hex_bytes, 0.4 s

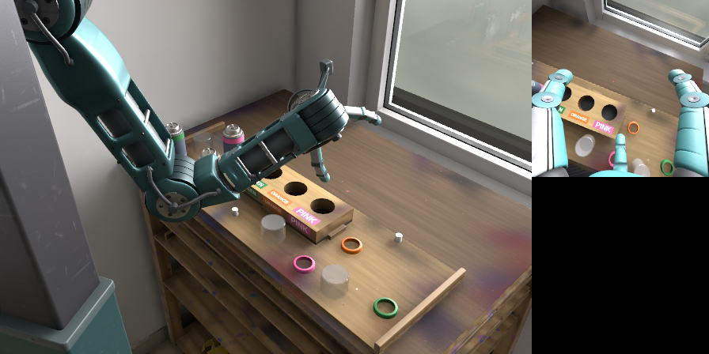R 123 540 870, 40 72 56, 62 24 -74, 148, tips 0 -84 153, 73 42 153, -73 42 153. Base. Camera 769, -1 59 81, 100 2 0

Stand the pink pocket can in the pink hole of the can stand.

7DD73A8587FB7BD86016780088C80078D7C08008737C0800800800800
